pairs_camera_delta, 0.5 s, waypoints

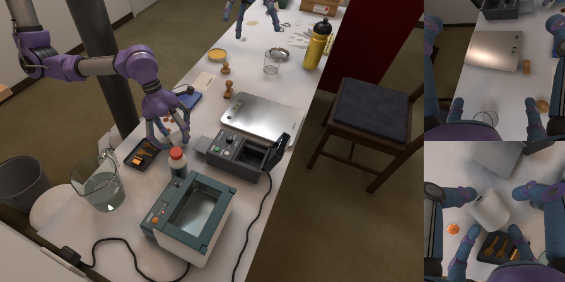R -128 -17 894, 30 79 53, -67 57 -48, 84, tips 0 -51 179, 52 0 179, 0 52 179, -52 0 179. L 152 -441 953, 2 100 -3, -92 1 -40, 195, tips 0 110 179, 110 0 179, 0 -110 179, -110 0 179. Camera 1473, 1 -64 -77

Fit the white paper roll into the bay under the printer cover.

R: position x=-4 y=-12 z=+8 rotation rx=+0.1 ry=+6.6 rz=+7.7 grip=-33 thumb thumb_x=+0 thumb_y=+19 thumb_z=-3 index index_x=-21 index_y=+0 index_z=-3 middle middle_x=+0 middle_y=-23 middle_z=-4 ring ring_x=+22 ring_y=+0 ring_z=-4 | L: position x=+0 y=+0 z=+0
